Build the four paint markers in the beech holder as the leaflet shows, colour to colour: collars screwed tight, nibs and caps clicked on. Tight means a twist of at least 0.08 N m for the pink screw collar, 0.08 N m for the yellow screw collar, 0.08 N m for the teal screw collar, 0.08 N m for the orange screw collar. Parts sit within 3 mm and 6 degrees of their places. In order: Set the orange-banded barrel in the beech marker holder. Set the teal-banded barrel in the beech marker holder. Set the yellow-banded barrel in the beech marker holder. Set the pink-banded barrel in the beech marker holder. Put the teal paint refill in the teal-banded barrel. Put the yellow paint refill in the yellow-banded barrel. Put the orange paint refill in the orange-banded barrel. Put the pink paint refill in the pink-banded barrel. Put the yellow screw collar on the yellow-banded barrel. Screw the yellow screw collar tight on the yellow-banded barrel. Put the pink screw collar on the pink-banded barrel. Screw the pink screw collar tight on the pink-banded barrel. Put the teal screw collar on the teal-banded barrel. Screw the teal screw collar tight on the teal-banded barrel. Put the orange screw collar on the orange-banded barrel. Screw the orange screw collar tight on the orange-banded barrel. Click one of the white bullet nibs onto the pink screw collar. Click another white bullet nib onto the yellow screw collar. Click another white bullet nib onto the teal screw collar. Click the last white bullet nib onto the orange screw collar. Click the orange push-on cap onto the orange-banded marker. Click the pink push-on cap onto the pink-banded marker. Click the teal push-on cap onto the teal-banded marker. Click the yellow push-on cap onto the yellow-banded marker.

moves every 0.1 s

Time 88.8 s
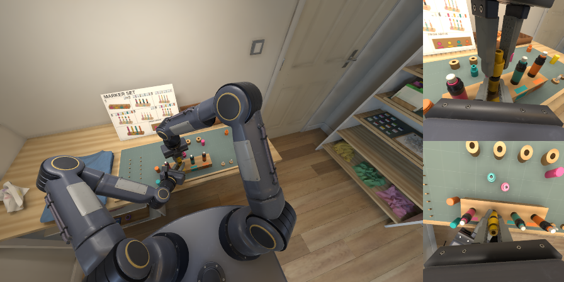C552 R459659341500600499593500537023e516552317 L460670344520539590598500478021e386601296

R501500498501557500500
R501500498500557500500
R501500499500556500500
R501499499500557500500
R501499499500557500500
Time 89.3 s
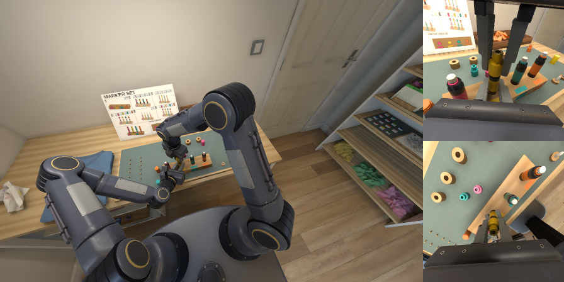C552 R459659341500600500586500449023e509549309 L460670344520539590598500479021e386601296

R501500499500556500500e488499486
R501500499500556500500
R501500499500556500500
R501499499500557500500
R501499499500557500500
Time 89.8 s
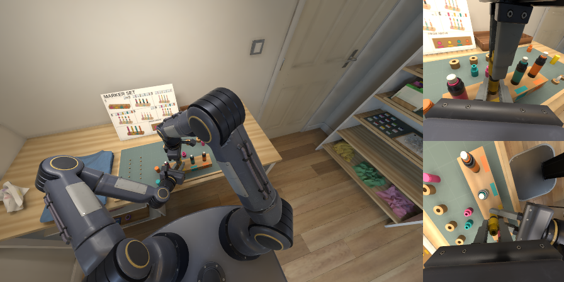C552 R459658341500600500491500400023e502548300 L460670344520539590598499479021e386600295

R501500499500552500510e479503480
R501500499500534500500
hold
hold
R501499500
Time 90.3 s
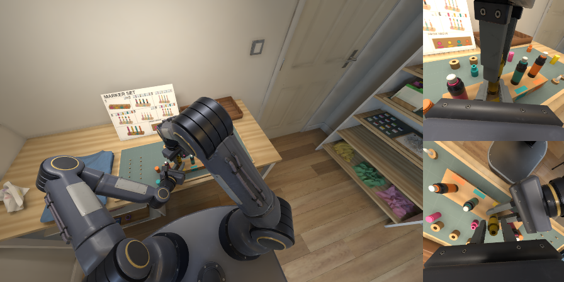C552 R459659341500600500444500417033e497549294 L460670344520539590598500479021e386601296

hold
hold
hold
R501499499500478500500
R501499499500456500500
R501499500500445500500
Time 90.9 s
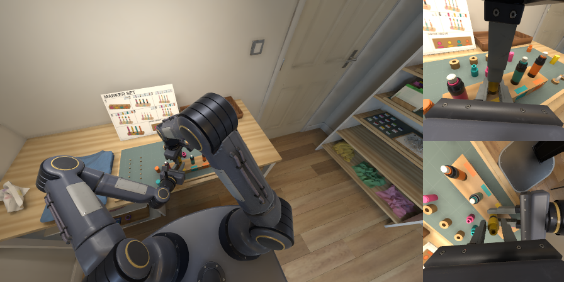C552 R459659341500600500481500402033e499548297 L460670344520539590598500479021e386601296

R501500500500445500500
R501499499500445500500
R501499499500446500500
R501499499500444500500
R501499500500444500500
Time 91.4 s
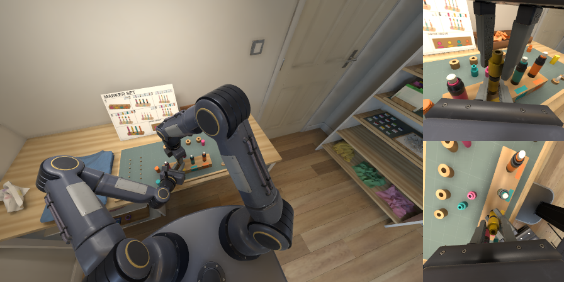C552 R459659341500600500572500431033e506548305 L460670344520539590598500479021e386601296

R501500499500446500500
R501500499500445500500
R501499499500445500500
R502499499500444500500
R502499499500444500500
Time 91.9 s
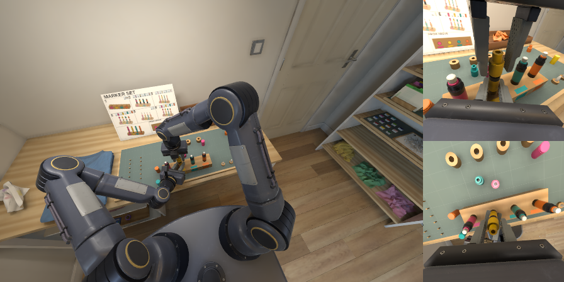C552 R459659341500600500599500513033e513550313 L460670344520539590598500479021e386601296

R501500499500444500500
R500500500500445500500
R501500499500445500500
R501499499500445500500e514510517
R501499499500445500500
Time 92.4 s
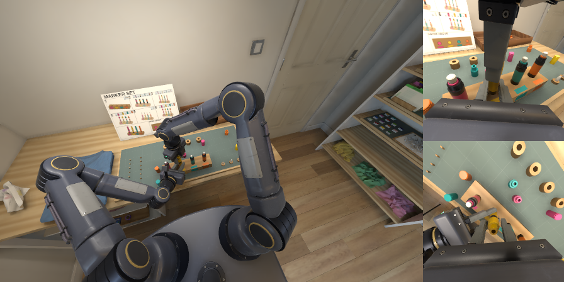C552 R459659341500600500533500595033e520554321 L460670344520539590598500479021e386601296

R501500500500445500500
R501500499500446500500
R501499499500445500500
R501499499500445500500
R501500499500445500500
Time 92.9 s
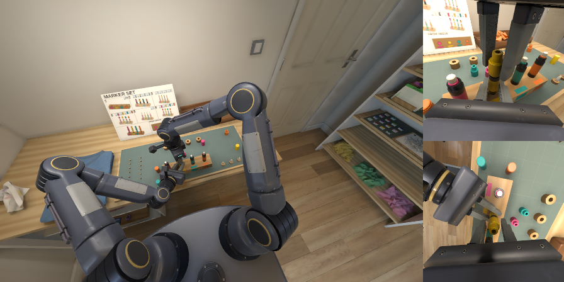C552 R459659341500600500439500579033e525559328 L460670344520539590598500479021e386600295

R501500499500445500500
R501500499500445500500
R500499499500445500500
R500499499500445500500
R501499500500444500500e509516513
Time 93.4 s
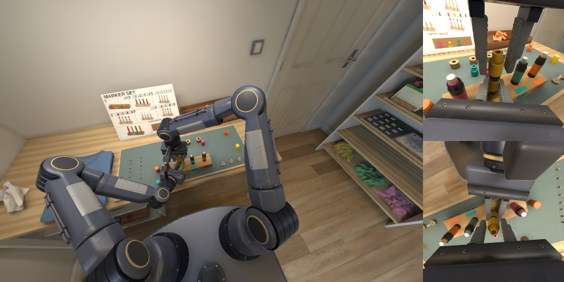C552 R459658341500600500400500491033e529565333 L460670344520539590598500479021e386600295

R501500500500445501500
R501500499500445501500
R501500498500447500500
R501500499500453500486
R500499500500468500500
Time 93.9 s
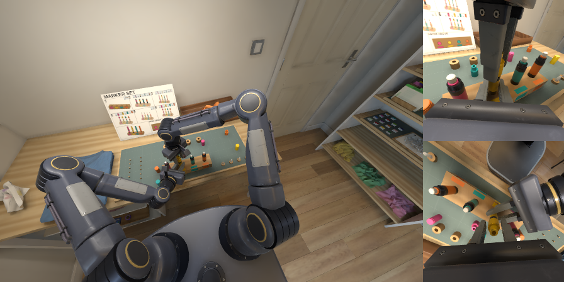C552 R459659341500600500446500416033e532572338 L460670344520539590598500479021e386601295

R500499499500485500500
R501499499500495500500
R501500499
hold
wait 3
R501499499500523500500
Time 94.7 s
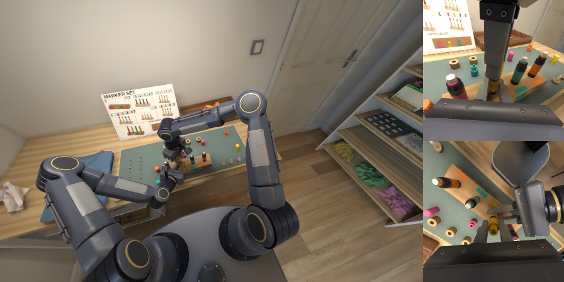C552 R459659341500600499453500412023e533573339 L460670344520539590598500479021e386600295

R501499499500545500500
R501499499501554500500e495490493
R501499499500556500500
R501500499500556500500
R501500500500555500500
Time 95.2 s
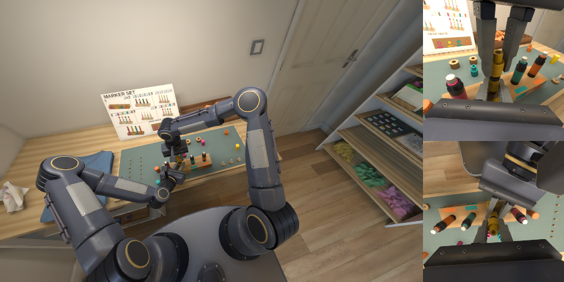C552 R459659341499600500401499484023e530567334 L460670344520539590598500478021e386600295

R501499499500555499500
R501499499500556499500
R501499499500556500500
R501500499500557500500
R501500499500556500500
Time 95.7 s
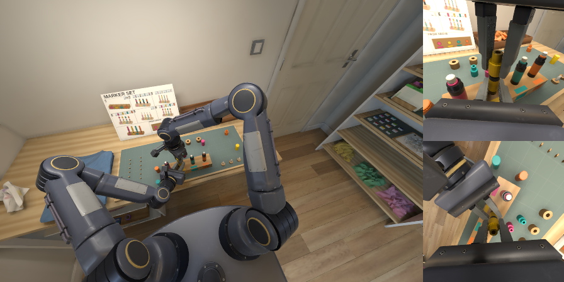C552 R459659341499600500433500574023e526560329 L460670344520539590598500478021e386600296

R501499499500556500500e491491490
R502499499500557500500
R502499499500556500500
R501500499500556500500
R501500499499555500500
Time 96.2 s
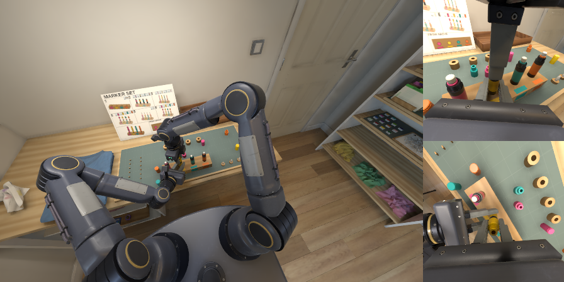C552 R459659341499600500518500598023e521555322 L460670344520539590598500478021e386601296

R501499499499555500500
R501499499500555500500
R501499499500556500500
R501499499500556500500
R501499499500556500500
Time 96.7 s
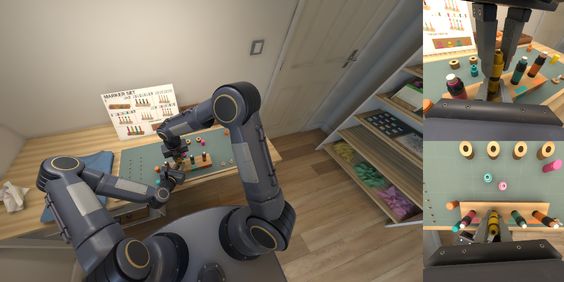C552 R459659341500600500593500537023e514551314 L460670344520539590598500478021e386601296

R501499499500555500500
R501499498500556500500e489497488
R501499498500556500500
R501499499500557500500
R501499499500555500500
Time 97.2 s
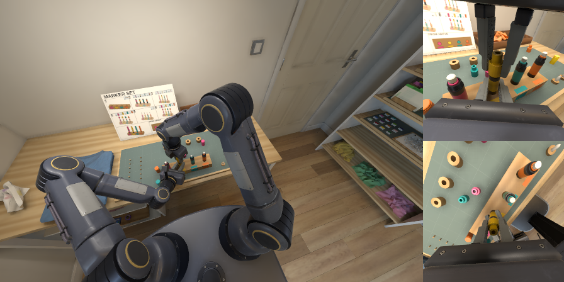C552 R459659341500600500581500441023e508549307 L460670344520539590598500479021e386601295

R501499499500556501500
R501499499500556501500
R501499499500555500500
R501499499500556500500
R501499499500555500500
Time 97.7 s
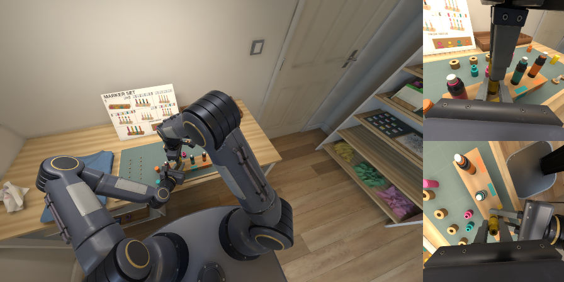C552 R459659341500600500494500400023e500548298 L460670344520539590598500479021e386600296

R501499499500552500510e480505479
R501499499500533500500
R500499499500514500500
hold
hold
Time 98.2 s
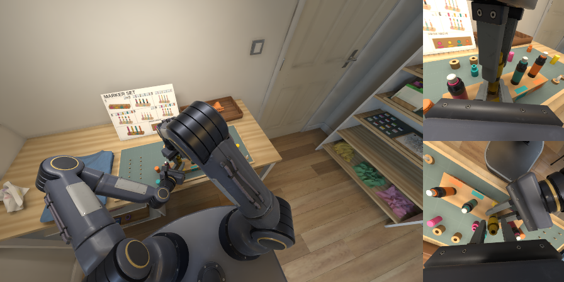C552 R459659341500600499438499422033e494549292 L460670344520539590598500479021e386600295

hold
R502499499501477500500
R502499499501455500500
R502499500500444500500
R501500500500444500500
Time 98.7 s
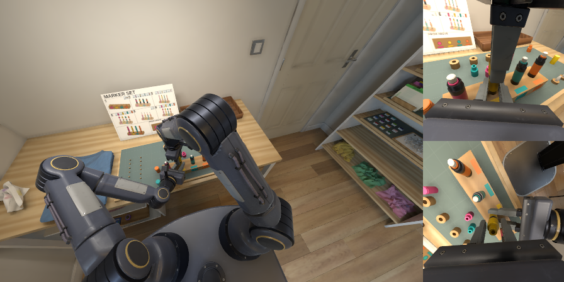C552 R459659341500600500495500400033e499548296 L460670344520539590598500479021e386600296

R501500500500444500500
R501499499500445500500
R501499499500444500500
R501499499500445500500
R501499500500445500500
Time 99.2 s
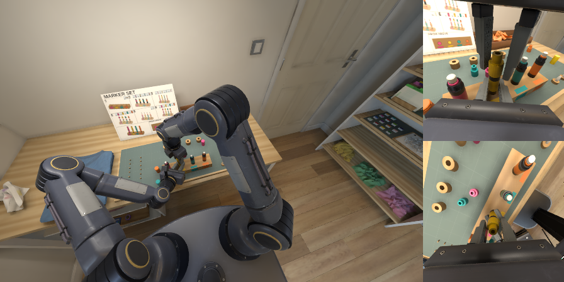C552 R459659341500600500581500441033e506548305 L460670344520539590598500479021e386600295

R501499500500444500500
R501500499500444500500
R501500499500444500500
R501499499500444500500
R501499500500445500500
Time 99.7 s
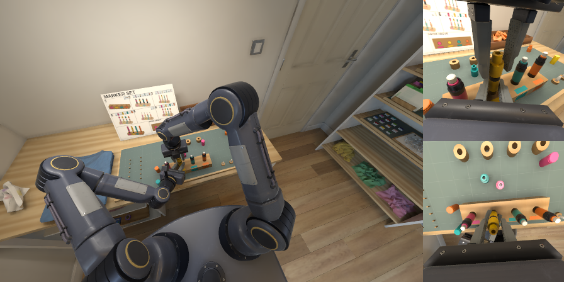C552 R459659341500600500593500538033e513550313 L460670344520539590598500479021e386600295

R501499499500445500500
R501500499500445500500
R501500499500445500500
R501500499500444500500
R501499499500445500500
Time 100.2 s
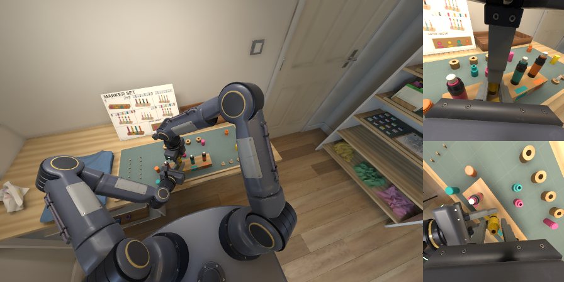C552 R459659341500600500518500598033e519554320 L460670344520539590598500479021e386600295

R501499499500445500500
R501500499500445500500
R501500499500445500500
R501499500500445500500e511513516
R501499500500445500500
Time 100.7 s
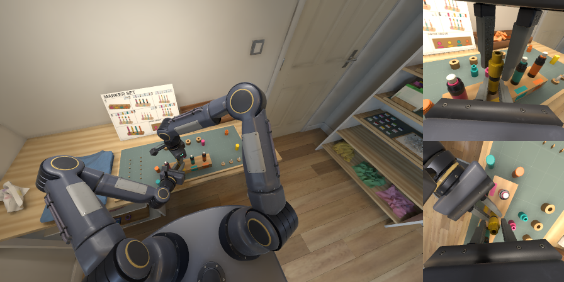C552 R459659341500600500434500575033e525559328 L460670344520539590598500479021e386600296

R501500499500445500500
R501500499500444501500
R501500499500444501500
R501500499500444500500
R500499499500444500500
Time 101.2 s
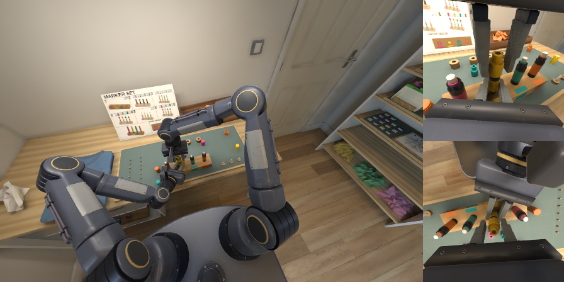C552 R459659341500600500403500475033e529566334 L460670344520539590598500479021e386601295

R500499499500445500500
R501499499500446500500
R501500499500452500486
R501500499500468501500e505511507
R501499500500484501500
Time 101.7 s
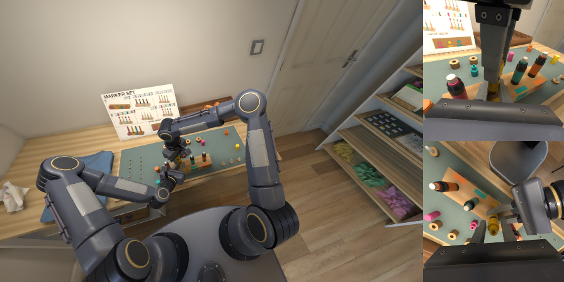C552 R459659341500600500449499414032e532571338 L460670344520539590598500479021e386601295

R501499499500495500500
hold
hold
hold
hold
R501500499500522500500
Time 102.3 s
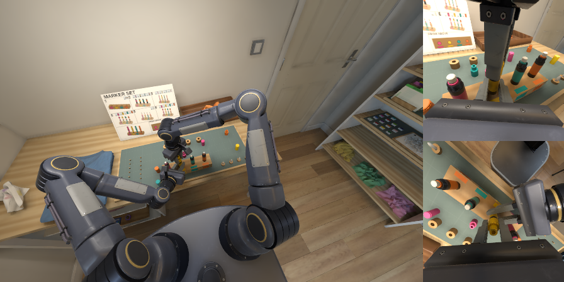C552 R459659341500600499448500414024e532572338 L460670344520539590598500479021e385601295

R501500499500545500500
R501500499500555500500
R501500500501557500500
R501500500500555500500
R501500500500556500500e493490492
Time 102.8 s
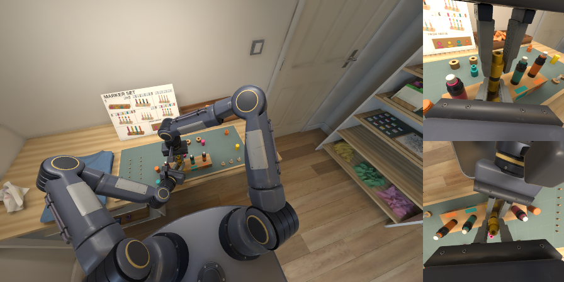C552 R459659341499600499400499496024e529565333 L460670344520539590598500478021e386601296

R501500499500556500500
R501500499500556499500
R501499499500556499500
R501499499500556500500
R501499499501556500500
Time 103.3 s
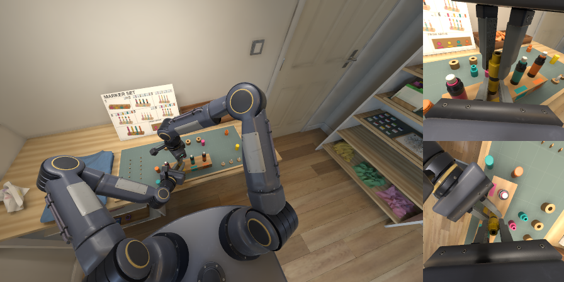C552 R459659341499600499443500582024e525559328 L460670344520539590598500478021e386601296

R501500499500557500500
R501500499500556500500
R501500500500556500500
R502499499500557500500e490493488
R502499499500557500500
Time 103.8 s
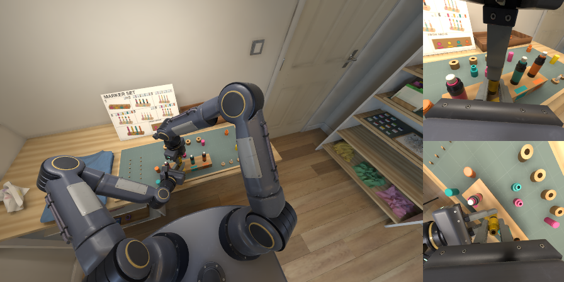C552 R459659341499600500531500595024e519554321 L460670344520539590598500478021e386601296

R501500499500556500500
R501500499500555500500
R501500499500557500500
R501499498500556500500
R501499498500557500500
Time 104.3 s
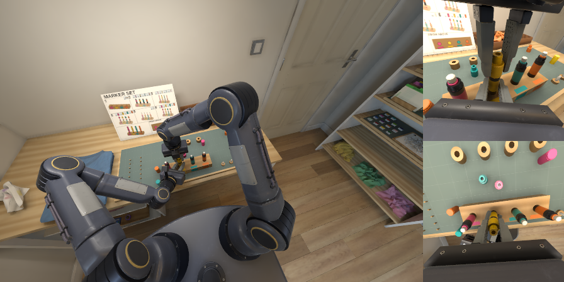C552 R459659341500600500597500524023e513550313 L460670344520539590598500478021e386601296

R501499498500555500500
R501500498500556500500
R501500498500555500500
R501500498500556500500
R501499498500557500500e486500486
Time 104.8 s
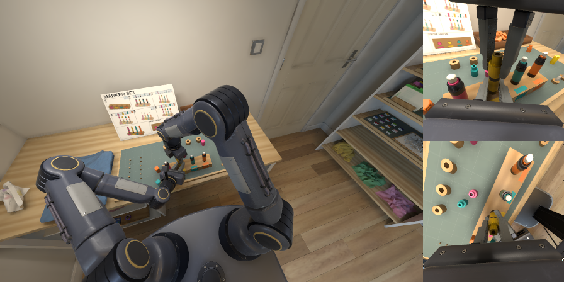C552 R459659341500600500564500424023e505548305 L460670344520539590598500479021e386601296

R500499499500556500500
R500499499500555500500
R501499499500556500500
R501499499500552500500
R501499499500534500500
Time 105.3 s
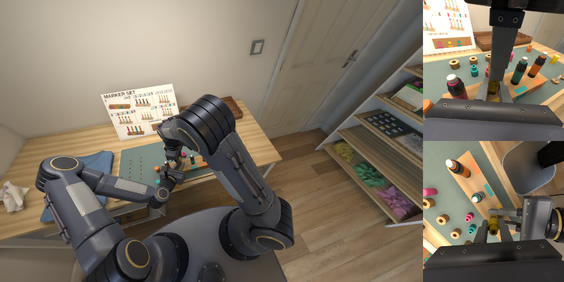C552 R459659341500600500475500403024e498549296 L460670344520539590598500478021e386600295

R501499499500514500500
hold
hold
R501499500500500500521 L501500500500500500519
hold
hold
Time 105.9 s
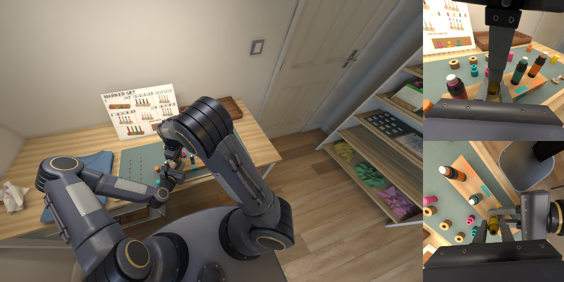C552 R459659341500600500470500405034e497549295 L460670344520539590598499478025e386600295

R501499499 L501499499
hold
hold
hold
hold
R501492499 L500496492
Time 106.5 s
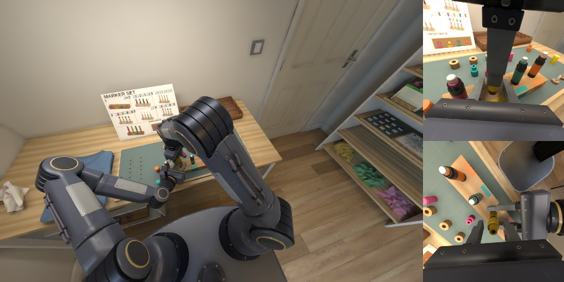C552 R459659341500600500470500405044e497549295 L460670344520539590598499478040e386600295

R501484499 L498493484
R501474499 L496491474
R501468500500497500500 L493491468
R501466505500485500500 L484493465e482499477
R501471511500471500500 L474495469e477493465
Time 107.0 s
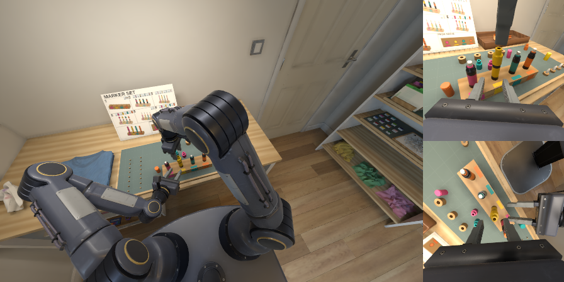C552 R459645343500600500484500401044e502544293 L454666329520539590598499478040e380599289

R501486517500459500500 L468498484e478481460
R502501521500452500500 L467500499e486474463
R502511521500450500500 L477501509e494480477
R502515519500449500500 L489500511e499489490
R501518516500448500500 L498499507e501495499
